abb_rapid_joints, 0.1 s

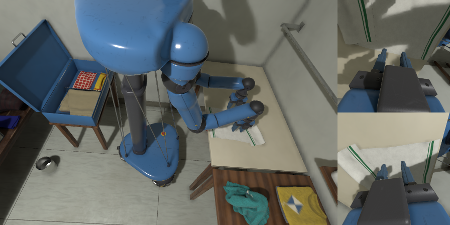R joints -17 17 91 0 -109 106, 518 -84 352, 0 0 -100, -100 -2 0, 40. L joints -17 17 92 0 -109 -72, 513 85 352, 0 0 -100, -100 -2 0, 40. Torso joints 680. Base. Camera 34 -632 1215, 5 58 -81, 99 6 10
T_ROB_R: MoveAbsJ [-16.7,17.5,91.1,0.1,-108.5,105.7], vmax, fine, tool0;
T_ROB_R: g_MoveTo 40.0;
T_ROB_L: MoveAbsJ [-16.7,16.6,92.4,0.2,-108.6,-72.2], vmax, fine, tool0;
T_ROB_L: g_MoveTo 40.0;
Set_torso [680.1];
Set_base [0.0,0.0,0.0];

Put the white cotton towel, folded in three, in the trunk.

T_ROB_R: MoveAbsJ [-16.5,17.0,88.8,0.1,-105.8,106.1], vmax, fine, tool0;
T_ROB_L: MoveAbsJ [-16.7,16.5,89.6,0.2,-105.9,-72.6], vmax, fine, tool0;
Set_base [-0.1,0.0,0.0];
